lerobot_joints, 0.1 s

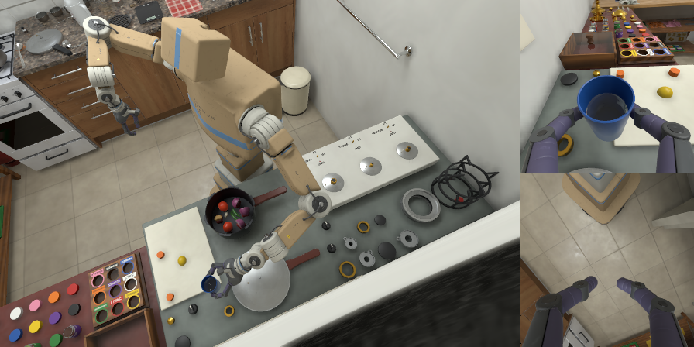R joints 128 46 -121 122 -74 19 123, 338 -311 1015, 0 0 -100, 78 62 0, 25, tips 0 -21 146, 0 20 147. L joints 3 62 -4 94 -35 -4 148, 503 452 925, 80 -28 -53, -34 -94 -1, 49, tips 0 33 146, 0 -33 146. Torso joints 526. Base. Camera 369 702 1970, -26 -39 -88, -73 68 -8
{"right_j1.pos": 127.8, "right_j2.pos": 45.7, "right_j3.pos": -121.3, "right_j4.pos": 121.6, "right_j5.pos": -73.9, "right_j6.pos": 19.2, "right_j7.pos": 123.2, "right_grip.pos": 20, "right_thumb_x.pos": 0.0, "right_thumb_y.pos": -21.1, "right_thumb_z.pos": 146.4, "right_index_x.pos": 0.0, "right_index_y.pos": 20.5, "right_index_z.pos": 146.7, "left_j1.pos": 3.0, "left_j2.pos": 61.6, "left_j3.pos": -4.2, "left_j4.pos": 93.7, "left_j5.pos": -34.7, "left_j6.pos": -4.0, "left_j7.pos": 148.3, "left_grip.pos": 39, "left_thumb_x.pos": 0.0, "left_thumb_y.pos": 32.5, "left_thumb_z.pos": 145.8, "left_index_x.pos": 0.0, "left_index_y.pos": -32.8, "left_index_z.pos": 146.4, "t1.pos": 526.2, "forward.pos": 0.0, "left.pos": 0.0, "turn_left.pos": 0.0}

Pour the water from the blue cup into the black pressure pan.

{"right_j1.pos": 127.8, "right_j2.pos": 45.7, "right_j3.pos": -121.3, "right_j4.pos": 121.6, "right_j5.pos": -73.8, "right_j6.pos": 19.1, "right_j7.pos": 123.2, "right_grip.pos": 19, "right_thumb_x.pos": 0.0, "right_thumb_y.pos": -21.1, "right_thumb_z.pos": 146.5, "right_index_x.pos": 0.0, "right_index_y.pos": 19.6, "right_index_z.pos": 146.1, "left_j1.pos": -0.3, "left_j2.pos": 65.4, "left_j3.pos": -2.5, "left_j4.pos": 95.9, "left_j5.pos": -37.5, "left_j6.pos": 4.5, "left_j7.pos": 146.4, "left_grip.pos": 27, "left_thumb_x.pos": 0.0, "left_thumb_y.pos": 20.9, "left_thumb_z.pos": 143.0, "left_index_x.pos": 0.0, "left_index_y.pos": -14.9, "left_index_z.pos": 142.5, "t1.pos": 526.3, "forward.pos": 0.0, "left.pos": 0.0, "turn_left.pos": 0.0}
